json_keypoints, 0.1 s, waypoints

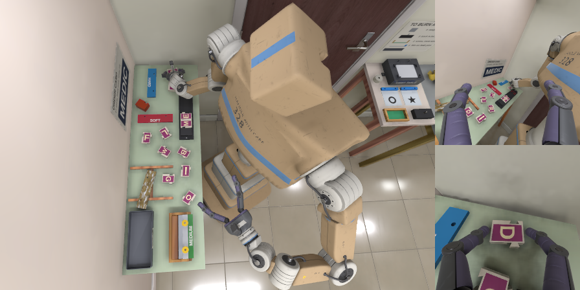R 67 -661 24, -23 -72 -66, -95 30 0, 65, tips 0 -41 146, 0 40 146. L 279 99 437, 3 -100 -7, -91 -6 42, 126, tips 0 75 146, 0 -74 147. Base. Camera 386 163 1258, -23 -24 -95, -84 54 7
{"right": {"points": [94.2, -575.1, 102.8, 107.1, -674.2, 23.9, 26.5, -648.6, 24.0], "thumb": [0.0, -41.0, 145.8], "index": [0.0, 40.2, 146.3]}, "left": {"points": [275.2, 218.8, 445.1, 213.0, 94.8, 467.2, 345.4, 103.5, 406.2], "thumb": [0.0, 74.6, 146.0], "index": [0.0, -74.1, 146.5]}, "base": [0.0, 0.0, 0.000]}

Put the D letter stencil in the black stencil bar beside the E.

{"right": {"points": [94.3, -575.0, 100.1, 107.7, -674.0, 21.2, 26.6, -648.4, 21.1], "thumb": [0.0, -41.2, 145.8], "index": [0.0, 40.9, 146.3]}, "left": {"points": [275.3, 219.1, 445.0, 213.0, 95.1, 467.0, 345.5, 103.8, 406.2]}, "base": [-0.5, -0.8, 0.000]}
